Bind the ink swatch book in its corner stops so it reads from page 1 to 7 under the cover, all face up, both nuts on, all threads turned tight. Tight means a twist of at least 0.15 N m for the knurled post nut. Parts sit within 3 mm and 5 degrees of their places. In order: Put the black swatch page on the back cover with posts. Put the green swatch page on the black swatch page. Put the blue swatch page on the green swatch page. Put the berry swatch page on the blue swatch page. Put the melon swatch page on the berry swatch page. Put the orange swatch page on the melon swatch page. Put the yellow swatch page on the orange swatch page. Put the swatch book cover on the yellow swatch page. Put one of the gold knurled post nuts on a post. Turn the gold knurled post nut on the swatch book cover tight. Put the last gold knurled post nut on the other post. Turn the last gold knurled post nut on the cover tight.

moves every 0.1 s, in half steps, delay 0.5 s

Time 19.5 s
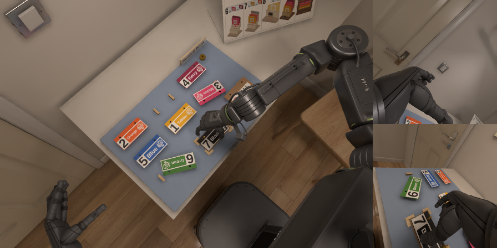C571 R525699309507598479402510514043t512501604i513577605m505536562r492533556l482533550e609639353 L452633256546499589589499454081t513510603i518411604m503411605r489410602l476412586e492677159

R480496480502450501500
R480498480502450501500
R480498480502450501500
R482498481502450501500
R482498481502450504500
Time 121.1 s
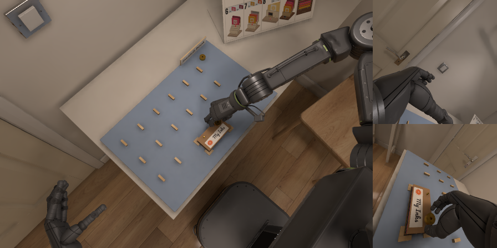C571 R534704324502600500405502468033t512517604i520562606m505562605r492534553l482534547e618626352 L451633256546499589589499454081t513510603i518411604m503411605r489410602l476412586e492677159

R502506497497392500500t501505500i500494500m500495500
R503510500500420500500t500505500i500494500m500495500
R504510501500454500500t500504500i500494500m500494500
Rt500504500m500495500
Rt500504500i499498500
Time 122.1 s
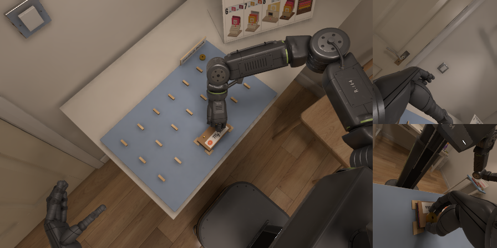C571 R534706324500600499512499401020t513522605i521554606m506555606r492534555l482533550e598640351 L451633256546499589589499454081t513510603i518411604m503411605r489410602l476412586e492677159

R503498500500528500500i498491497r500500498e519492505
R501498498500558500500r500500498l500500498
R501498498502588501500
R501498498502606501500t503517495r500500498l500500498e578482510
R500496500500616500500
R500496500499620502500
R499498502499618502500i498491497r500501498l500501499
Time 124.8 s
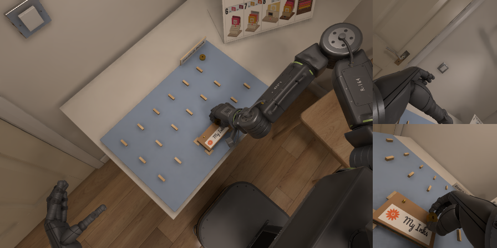C571 R534706324499600500435500576016t512525604i521552605m504554605r492536547l482535542e605636353 L452633256546499589589499454081t513510603i518411604m503411605r489410602l476412586e492677159

R500490503500400500500t500498500i500502500m500502500e576472503
R502494501498378499500t500494500i500508500m500506500r500500501l500499502e580478501
R502496501498370499500t501495500r500499503e564482499
R500496500499378502500i499505500m501504500r500497504l500498505
R496494502499390504500m501501500r500499505l500499503e504468495
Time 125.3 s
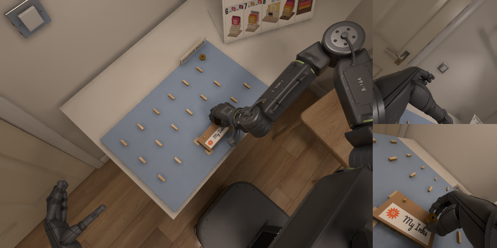C571 R534705324500600500429500571020t512522604i521554606m504556605r492536547l482535542e606634353 L451633256546499589589499454081t513510603i518411604m503411605r489410602l476412586e492677159

R493494502499402504500e491490498
R496494502499402504500r500501503l501500501e495530504
R498496499498396503500r500500503l501499503
R504498498496384502500r500500502l501499502
R505500496496374502500
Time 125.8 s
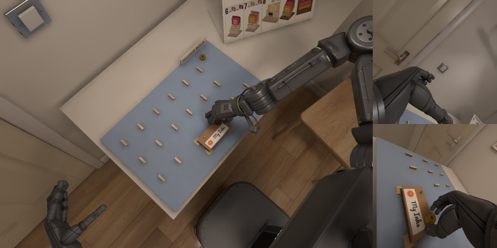C571 R534705324503600500400503500033t512517604i521562606m505562605r492534550l482534545e619629353 L452633256546499589589499454081t513510603i518411604m503411605r489410602l476412586e492677159

R505500496496368502500l500500501e420542496
R504502495498366503500t500501500i500498500m500499500e405520490
R502504497499384502500t500505500i500494500m500495500
R501508498499410502500m500495500e421502488
R503508500500444500500t500505500i500494500m500495500e447500490
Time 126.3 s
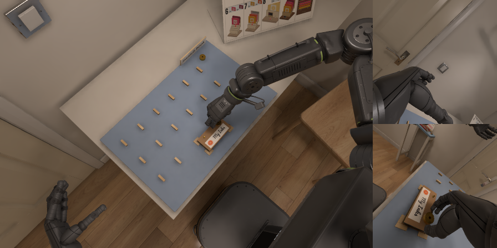C571 R533704325502600501425502434033t512516604i520562606m505562605r492534555l482532549e617634353 L452633256546499589589499454081t513510603i518411604m503411605r489410602l476412586e492677159

Rt500504500i500495500m500495500e471498495
Rt500504500m500496500
Rt500501499i500498499m500499499
Rt501507498i499496498m500497498r500500499l500501499
Rt501513496i499493497m500494497r500500497l500500498
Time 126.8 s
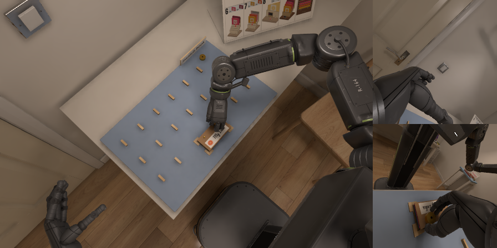C571 R534705324500600499500499400025t513520604i520558606m505558605r492534555l482532550e601639352 L451633256546499589589499454081t513510603i518411604m503411605r489410602l476412586e492677159

R503500500500508500500t501516495i499492497m500493497
R503498500500534500500i499492498l501500498
R503498500500564500500m499493497r500500498l501501498e548492509 Le497500500
R503498500502592501500m499492497r500500498
R501498498500610500500t503516495r499500498l500500498
R500496497500618500500e574470506
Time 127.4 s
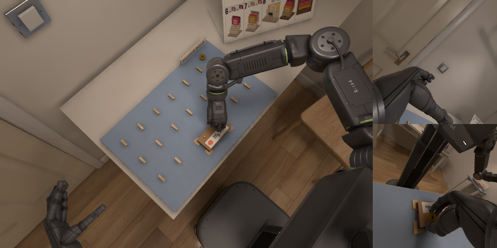C571 R534706324500600499513499401018t513523604i520554605m505555605r492534554l482533549e598639351 L451633256546499589589499454081t513510603i518411604m503411605r489410602l476412586e492677159

R498496499500620500500i498492497r500500498l500500498
R500496500500614503500e550454498
R500498500500608503500e534458496
R501498498498602503500r500501498l500501499e534484498
R502498497496600502500e530518500
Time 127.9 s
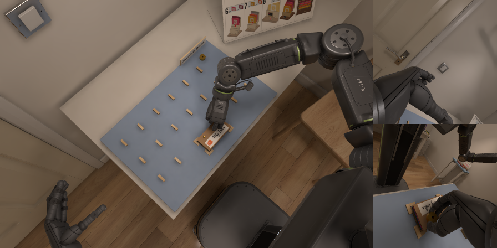C571 R534706324500600501469501405017t511524604i520553605m505554605r492534551l483533546e607637353 L452633256546499589589499454081t513510603i518411604m503411605r489410602l476412586e492677159

R501498498499602502500
R502498501500610503500
R502498501502618504500
R502498501502622504500e455538503
R503500500502620504500e426522501
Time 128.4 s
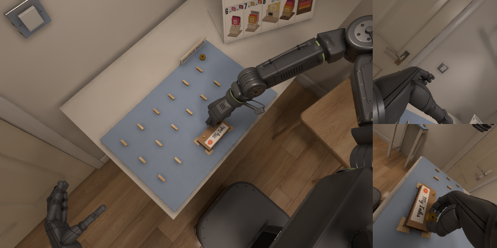C571 R534706324501600501410502456017t512524604i520553605m505554604r492534549l482534544e618629353 L452633256546499589589499454081t513510603i518411604m503411605r489410602l476412586e492677159

R503500500500608503500e410496496 Le499498502
R503500500502586501500e410478492
R503500500503552500500
hold
R503500500501508498500
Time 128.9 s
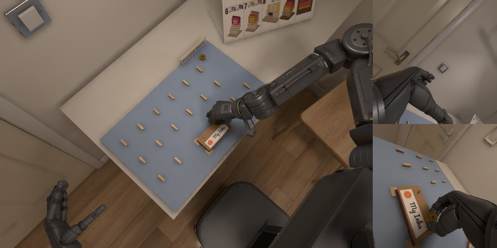C571 R534706324501600499405501530017t512524604i520553605m505554605r492535548l482534543e619638353 L452633256546499589589499454081t513510603i518411604m503411605r489410602l476412586e492677159

hold
hold
Rt503513496i499493498m500494498r500501499
R503496500500498500500t501506498i499497499m500497499e498490499
R503492500500486500500t500499500i500501500m500501500r500499500e512484501
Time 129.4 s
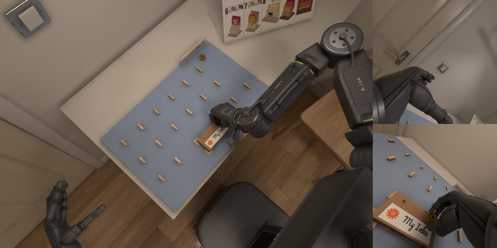C571 R534706324499600500434500575017t512524604i520553605m505554605r492535548l482534543e605636353 L451633256546499589589499454081t513510603i518411604m503411605r489410602l476412586e492677159

R503488500500466500500t500499500i500501500m500501500r500499501e530480503
R502488501500432500500t500499500i500501500m500502500e558478504
R500490503500400500500t500498500i500502500m500502500e576476503
R502494501500378500500t500496500i500505500m500504500e580478501
R500496503500370500500t500494500i500506500m500505500r500499503l500500502e564482499
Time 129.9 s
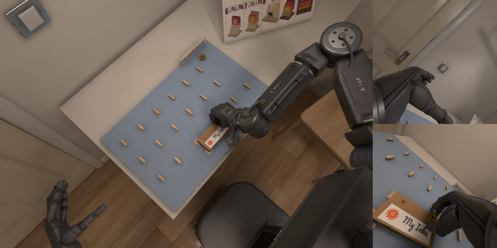C571 R534706324500600500434500575018t512524604i520554605m505555605r492536547l482534543e604636352 L452633256546499589589499454081t513510603i518411604m503411605r489410602l476412586e492677159

R500496500499378502500t500496500l500499503
R499494502498390503500l500499502e506464495
R496494502499400504500r499501504l501498503e496490499
R496496502499402504500i500501500e492534504
R498498499498396503500m501500500
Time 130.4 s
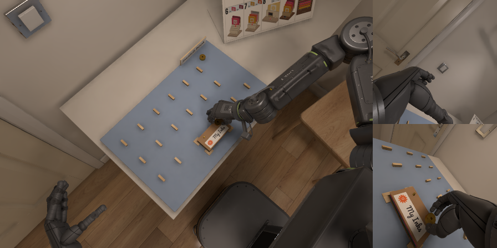C571 R534705324502600500404502527026t512520604i520558605m505559605r492535548l482534544e615631353 L452633256546499589589499454081t513510603i518411604m503411605r489410602l476412586e492677159

R502498497497384500500r500500502l500500501
R505498496496374502500l500500501
R505500496498368503500e421542498
R504502498498366503500r500499501l500501501e405522493
R502504497499384502500t501506500i500494500m500496500
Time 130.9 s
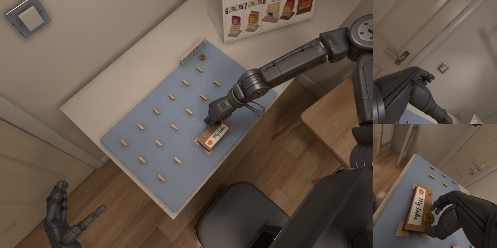C571 R533704324501600501412502453033t512517604i520562605m505562605r491535554l482532548e618628353 L451633256546499589589499454081t513510603i518411604m503411605r489410602l476412586e492677159

R501508498497410500500t501510500i500490500e419500488
R503510500500444500500t500506500i500496500m500496500e444496487
Ri500496500m500496500
Rt500496500i500501500m500496500
Rt500499500m499500500
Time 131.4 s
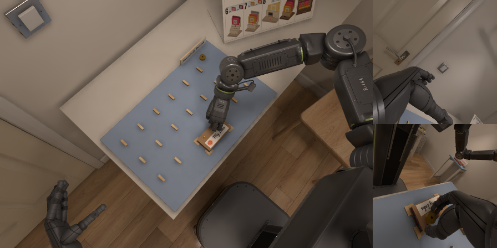C571 R534705324500600500480500402032t512517604i520562605m506562605r491534556l482533549e608639353 L452633256546499589589499454081t513510603i518411604m503411605r489410602l476412586e492677159

Rt501505499i499498499m500499499r500500499
R503500500500500500500t501511498i499495499m500497499r500500497l500500498
Rt501511498i499495499m500496499l501500498
R503498500500518500500t500507498r500500497
R501498498500546500500t500509498l501501498
